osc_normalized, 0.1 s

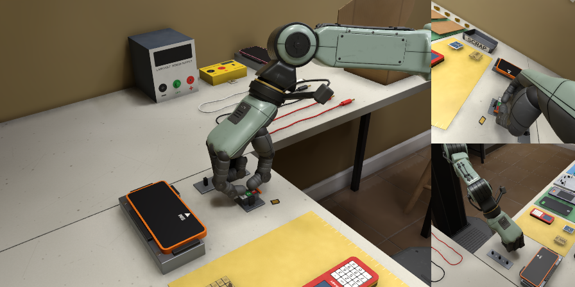R 617 -144 20, -2 12 -99, 100 -5 -3, 0, tips 22 44 129, 25 66 131, 8 52 86, -14 49 77. Camera 893 336 461, -36 -77 -52, -89 46 -6

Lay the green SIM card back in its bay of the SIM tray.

[0.000, 0.000, 0.000, 0.000, 0.000, 0.000, 0.97, 0.000, -0.016, 0.000, -0.006, 0.028, -0.001, 0.000, 0.000, 0.014, 0.000, 0.000, 0.008]
